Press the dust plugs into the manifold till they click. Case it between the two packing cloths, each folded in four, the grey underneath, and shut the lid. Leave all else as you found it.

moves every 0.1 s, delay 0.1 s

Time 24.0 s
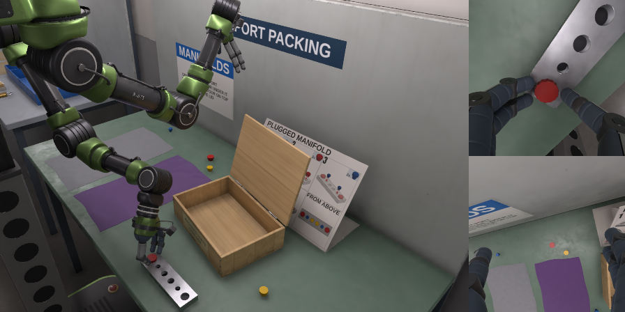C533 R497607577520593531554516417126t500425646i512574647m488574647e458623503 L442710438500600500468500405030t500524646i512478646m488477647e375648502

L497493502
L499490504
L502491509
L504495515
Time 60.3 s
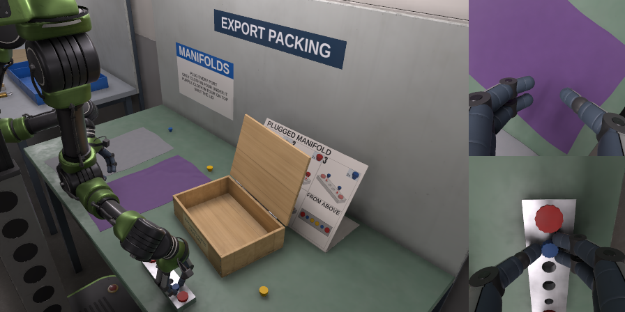C533 R464711412500600500428500431013t500486645i512515646m488516646e392658463 L387694520537593495469507405030t500524646i512478646m488477647e291648514

Rt500493500i500506500m500506500
Rt500492500
Rt500492500i500502500m500502500
Rt500494500
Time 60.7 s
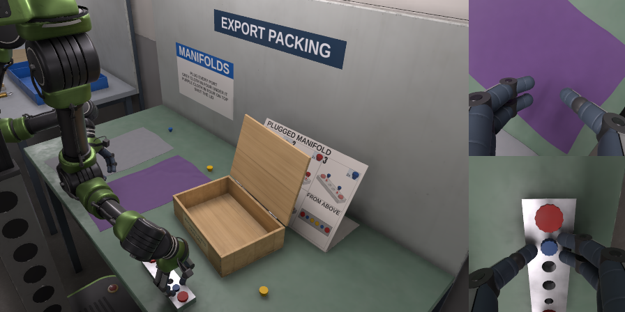C533 R463711412500600500428500431025t500479645i512521646m488522646e392658463 L387694520537593495469507405030t500524646i512478646m488477647e291648514

hold
R500498500t500501500i500499500m500499500
R500494500t500508499i500496499m500495499
R500489500t500513497i500492498m500492498
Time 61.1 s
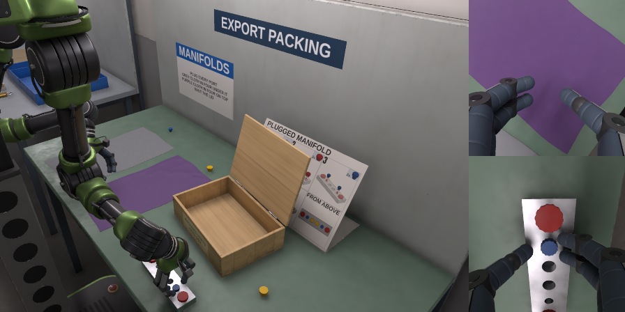C533 R463711412500600500428500431028t500476645i512520646m488521646e392658463 L387694520537593495469507405030t500524646i512478646m488477647e291648514

R499484498t500512497i500492498m500492498
R495485494t500496501i500504501m500503501
R489490489t500492503
R487498487
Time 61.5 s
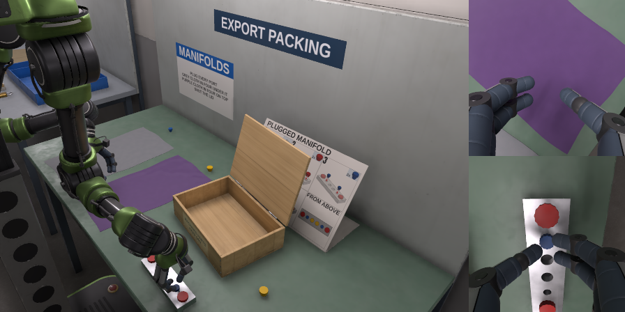C533 R462706411500600500428500431020t500481644i512518646m488518646e393658464 L387694520537593495469507405030t500524646i512478646m488477647e291648514

R489506489i500503501
R493511492
R495514495
R496514496
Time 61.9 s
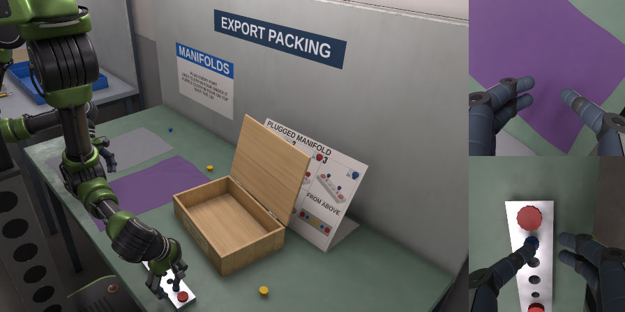C533 R459708408500600500428500431025t500478646i512521647m488520646e394658464 L387694520537593495469507405030t500524646i512478646m488477647e291648514

R496514496
R495516496
R496517496
R496517497
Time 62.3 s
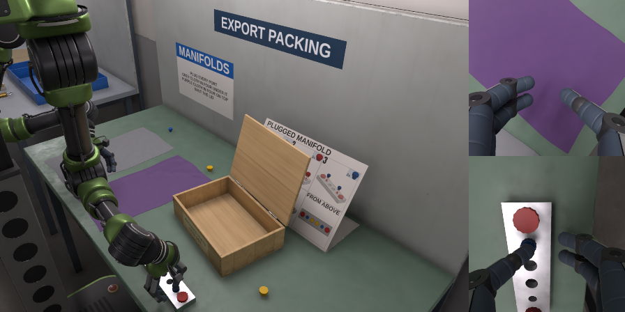C533 R459710407503600501428502431028t500476645i512521647m488520646e396658464 L387694521537593495469507405030t500524646i512478646m488477647e291648514

hold
R498514499499500503500t500503502
R500509500t500504502
R501504502
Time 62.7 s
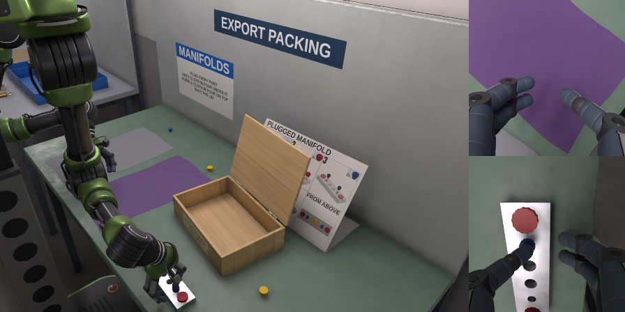C533 R458710407503600502428504431028t500476645i512521647m488520646e396658464 L387694520537593495469507405030t500524646i512478646m488477647e291648514

R502499503t500505502
R502497503
hold
Rt500502500
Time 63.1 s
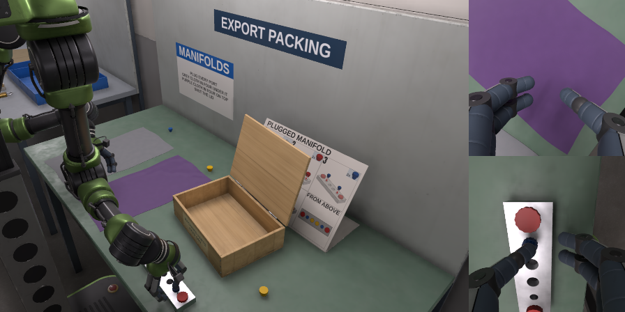C533 R459709408501600501428502431025t500479647i512521647m488520646e395658464 L388694520537593495469507405030t500524646i512478646m488477647e291648514

Rt500501499
Rt500499499
Rt500498499
R500497500
R500486500499500499500
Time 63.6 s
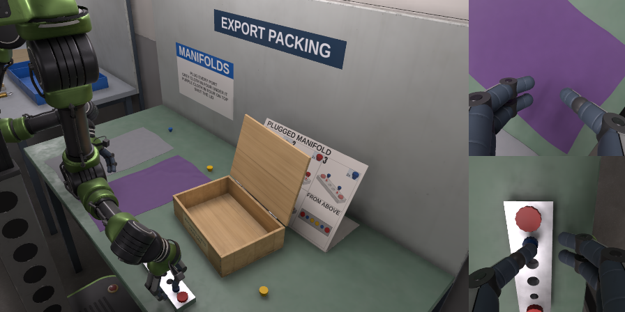C533 R459709408500600500428500431025t500479646i512521647m488520646e395658464 L387694520537593495469507405030t500524646i512478646m488477647e291648514

R502473500t500499500
R513461503499500498500
R527455507499500498500
R541455511
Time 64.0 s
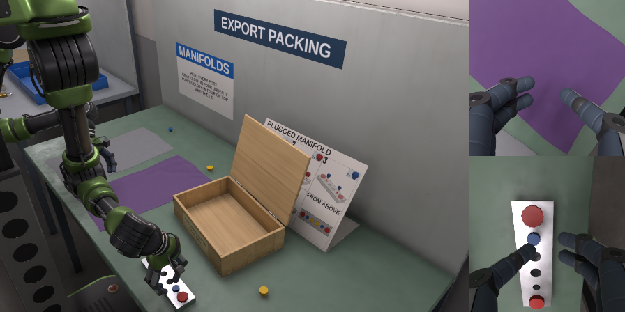C533 R460702408501600499428500431026t500478646i512521647m488520646e395658464 L387694520537593495469507405030t500524646i512478646m488477647e291648514

R549458513
R555462514
R557464514
R558465514501500499500
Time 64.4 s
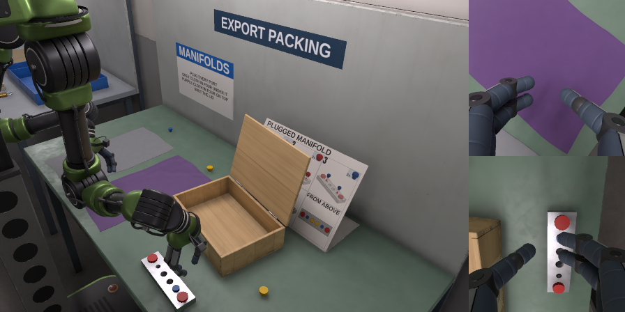C533 R475687411502600498428500431026t500478646i512521647m488520646e400660453 L387694520537593495469507405030t500524646i512478646m488477647e291648514

R558465514
R557464513
R556463513501500499500
R556462512
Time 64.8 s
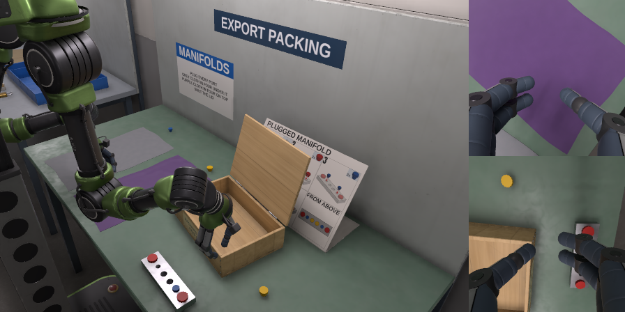C533 R497674416502600499428501431026t500478646i512521647m488520646e419660440 L388694520537593495469507405030t500524646i512478646m488477647e291648514

R556461511
R555459510
R554458510501500499500
R554458510501499499500
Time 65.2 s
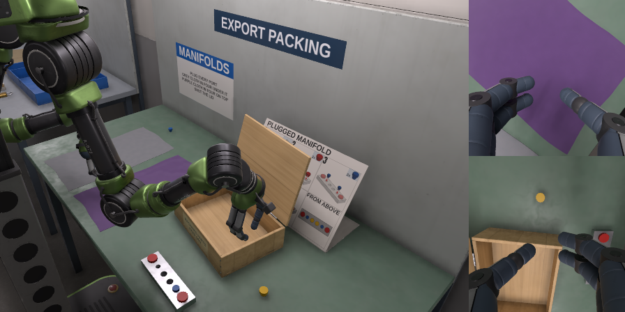C533 R514663419503600499428501431026t500478646i512521647m488520646e434657435 L388694520536593495469507405030t500524646i512478646m488477647e291648514

R553458510
R553458510
R553458510500499499500
R553458511
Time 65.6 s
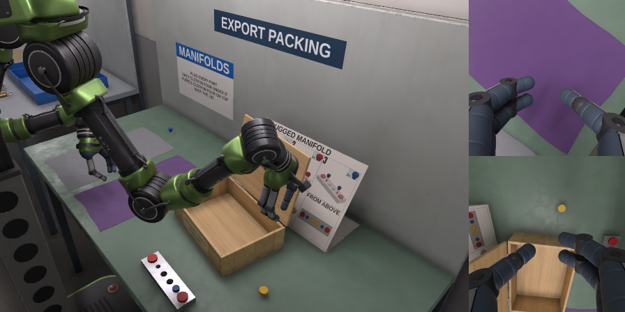C533 R532650422503600500429502430026t500478646i512521647m488520646e454648430 L388694520536593495469507405030t500524646i512478646m488477647e291648514

R553458512500499500500
R553458513
R553458514500498501500
R550460514500498501500
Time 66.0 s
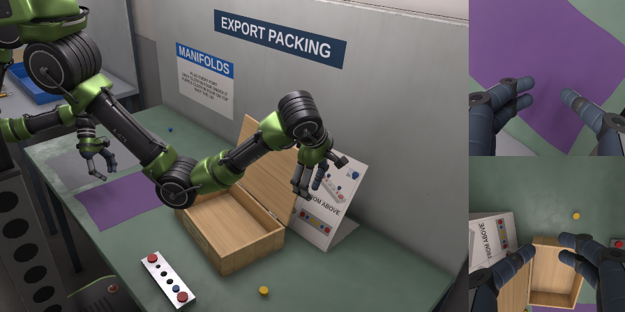C533 R553635426502600500429501429026t500478646i512521647m488520646e476631429 L388694520536593495469507405030t500524646i512478646m488477647e291648514

R547462513500498501500
R542466512
R535471510500499500500
R522480507
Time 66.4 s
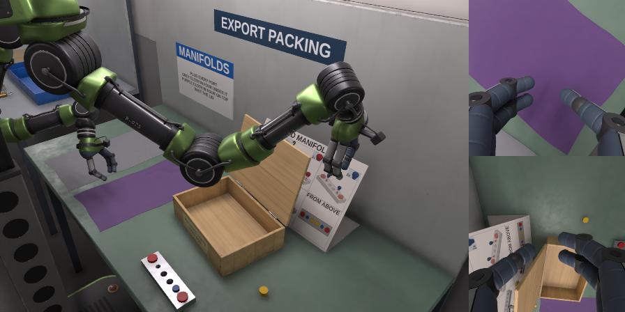C533 R567624430500600500431500428026t500478646i512521647m488520646e486618430 L388694520536593495469507405030t500524646i512478646m488477647e291648514

hold
R502495501
hold
hold
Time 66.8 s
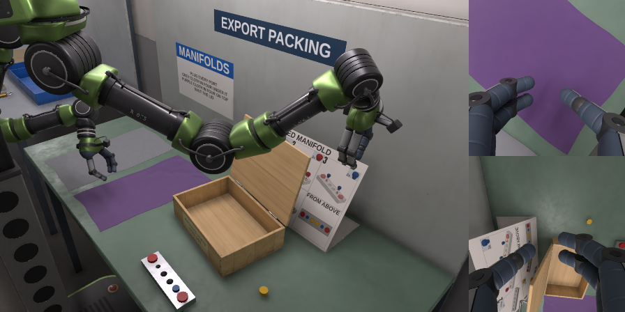C533 R573619431500600500431500427026t500478646i512521647m488520646e491611431 L388694520536593495469507405030t500524646i512478646m488477647e291648514

hold
hold
hold
R497499500
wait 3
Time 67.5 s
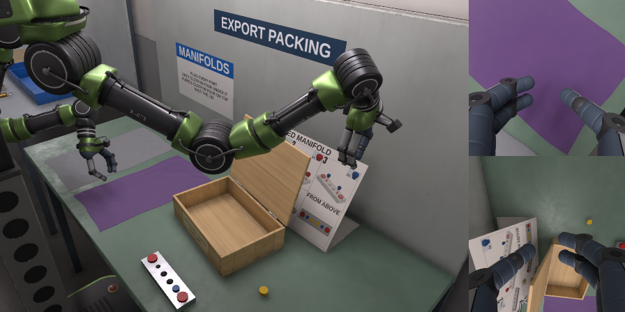C533 R573619431500600500431500428026t500478646i512521647m488520646e490612431 L388694520536593495469507405030t500524646i512478646m488477647e291648514

hold
B500496500
B499485500
B497473500
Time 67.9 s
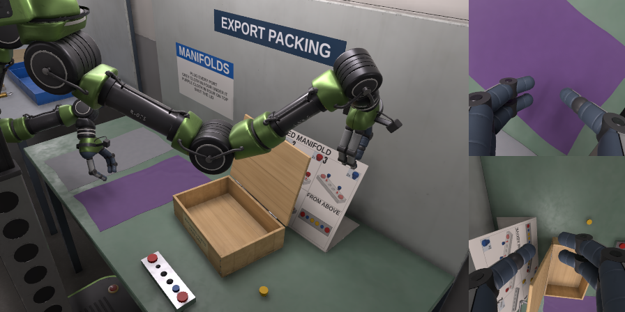C533 R574618430500600500431500428026t500478646i512521647m488520646e492612429 L389694519537593495469507405030t500524646i512478646m488477647e292648512

B497468500
L502499495501500500500 B498473500
B499485500
hold
